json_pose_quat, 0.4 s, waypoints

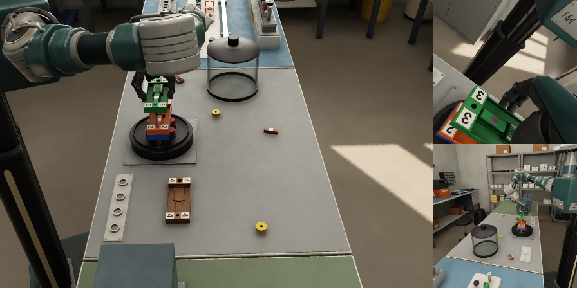R 320 -110 169, 1 1 -100, -94 34 0, 52, tips 16 12 124, 24 79 125, 7 79 125, -10 43 56, -22 42 51. Base. Camera 106 -1089 832, 28 71 -65, 93 -37 0
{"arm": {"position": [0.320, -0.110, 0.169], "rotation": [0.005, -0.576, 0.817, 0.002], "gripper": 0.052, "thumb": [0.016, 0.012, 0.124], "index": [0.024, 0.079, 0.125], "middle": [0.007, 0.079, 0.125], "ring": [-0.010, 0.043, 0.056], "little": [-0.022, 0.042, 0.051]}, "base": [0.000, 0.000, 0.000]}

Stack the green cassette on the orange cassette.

{"arm": {"position": [0.320, -0.110, 0.133], "rotation": [0.006, -0.577, 0.817, 0.002], "gripper": 0.038, "thumb": [0.016, 0.035, 0.120], "index": [0.023, 0.067, 0.124], "middle": [0.006, 0.068, 0.123]}}
